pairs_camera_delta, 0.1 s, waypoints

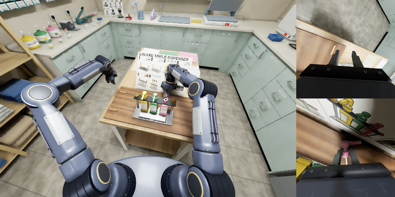R 146 -23 853, -11 79 61, 95 -10 30, 27. L -261 -139 806, -4 26 96, -16 -95 25, 40. Base. Camera 673, 0 -64 -77

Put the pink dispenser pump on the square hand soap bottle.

R: position x=+0 y=-17 z=-19 rotation rx=-0.2 ry=-0.5 rz=+0.9 grip=-27 | L: position x=-1 y=+0 z=+0 rotation rx=-0.1 ry=+0.1 rz=+0.6 | base forward=+0 left=+0 turn_left=+0.0
